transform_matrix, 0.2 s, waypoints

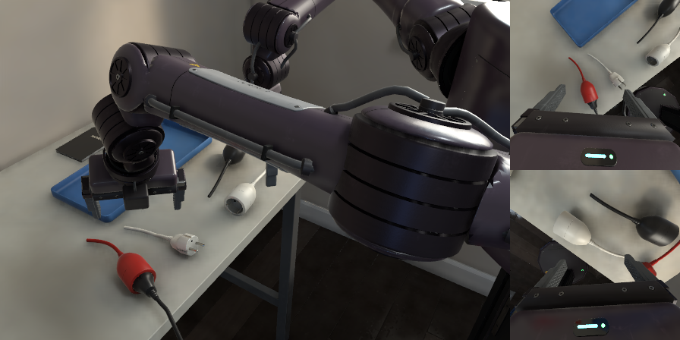R 339 -355 76, 0 0 -100, 0 -100 0, 110. L 583 -168 161, 8 -41 -91, -100 -5 -7, 110. Camera 516 388 618, -17 -79 -59, -98 20 0
right matrix: 1.000 0.000 -0.001 0.339 0.000 -1.000 0.001 -0.355 -0.001 -0.001 -1.000 0.076; gripper: 0.110
left matrix: 0.017 -0.996 0.084 0.583 -0.910 -0.051 -0.412 -0.168 0.415 -0.069 -0.907 0.161; gripper: 0.110

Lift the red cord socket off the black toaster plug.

right matrix: 1.000 0.000 0.000 0.339 0.000 -1.000 0.000 -0.355 0.000 0.000 -1.000 0.076
left matrix: 0.318 -0.943 0.102 0.601 -0.834 -0.329 -0.443 -0.157 0.451 0.056 -0.891 0.151
